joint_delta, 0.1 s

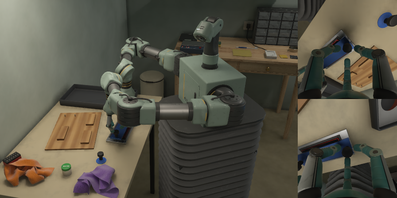R joints 93 68 -98 140 -126 104 29, 326 -292 65, 0 0 -100, -98 -18 0, 38, tips 0 -27 146, 23 13 147, -23 14 147. L joints 93 -7 -92 86 -120 106 109, 417 -138 91, 0 0 -100, 65 76 0, 40, tips 0 28 147, 24 -14 146, -24 -14 146. Torso joints 295. Base. Camera 601 1049 915, -25 -83 -49, -96 29 -2

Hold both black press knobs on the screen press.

R556495435502516468134500t500500501i500500500m500500500 L502500501500501501499501t500500500i500500500m500500500 T498 B500500500
